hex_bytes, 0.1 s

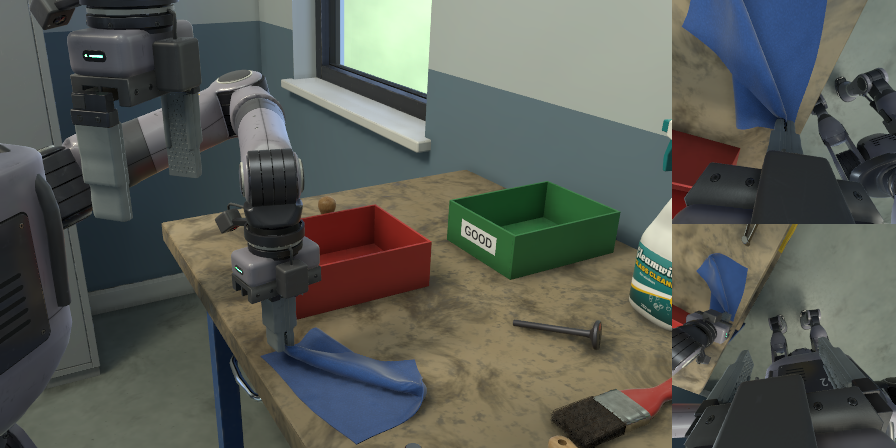R -151 180 512, 0 100 0, -32 0 -95, 94. L -70 451 700, 1 100 0, -82 1 -58, 3. Camera 485, 0 39 92, 100 0 0

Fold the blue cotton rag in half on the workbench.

80080080080080080000080881E8417FE80181BB7B
